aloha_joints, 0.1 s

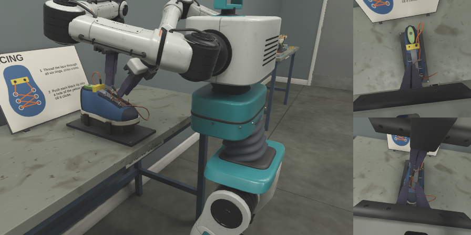R joints 114 -11 -101 109 -109 90 -58, 406 96 1026, 67 -2 -74, -3 -100 0, 20. L joints 105 30 -89 104 93 -92 -108, 471 95 1055, 21 0 -98, -2 -100 0, 2. Torso joints 376. Base. Camera -227 812 1301, 46 -81 -37, -86 -50 1
[1.836, 0.523, -1.548, 1.810, 1.627, -1.603, -1.877, 0.01, 1.992, -0.184, -1.764, 1.898, -1.901, 1.567, -1.004, 0.16, 0.376, 0.000, 0.000, 0.000]

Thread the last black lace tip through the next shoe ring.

[1.810, 0.474, -1.538, 1.670, 1.717, -1.653, -1.961, 0.00, 2.005, -0.162, -1.762, 1.887, -1.904, 1.561, -1.038, 0.16, 0.377, 0.000, 0.000, 0.000]
